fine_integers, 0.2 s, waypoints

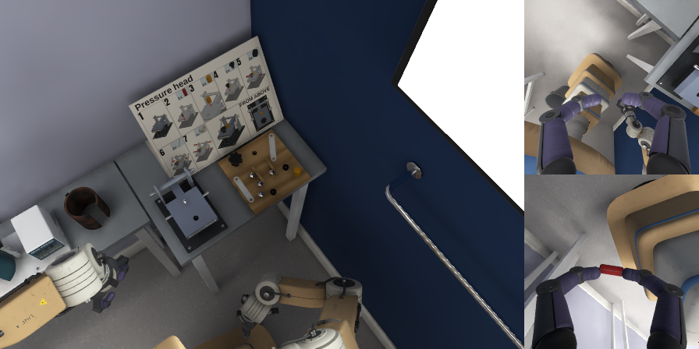R 228 -174 596, 5 18 -98, -93 36 1, 28, tips 0 -23 130, 0 22 131. L 367 75 1025, 0 0 -100, 70 -71 0, 27, tips 0 22 130, 0 -21 131. Base. Camera 59 -165 2080, 38 -17 -91, -41 -91 0
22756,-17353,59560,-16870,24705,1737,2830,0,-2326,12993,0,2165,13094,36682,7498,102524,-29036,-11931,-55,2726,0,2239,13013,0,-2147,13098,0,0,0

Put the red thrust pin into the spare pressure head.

24042,-16301,63926,-18061,23958,2270,1360,0,-1504,12581,0,1023,12650,36686,7512,102546,-29038,-11932,-51,2743,0,2223,13011,0,-2115,13090,-19,3,-1
